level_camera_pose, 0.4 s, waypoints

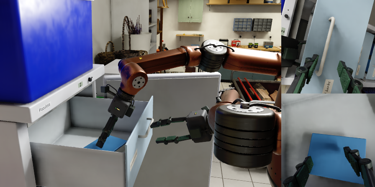R -136 458 867, -44 90 7, 16 0 99, 78. L 69 423 837, -86 34 38, 34 94 -8, 50. Camera 573, 0 31 95, 100 0 0
R466614467456590507516500599078 L517606459414534538534594492050

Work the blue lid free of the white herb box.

R467615469453588491485502599134
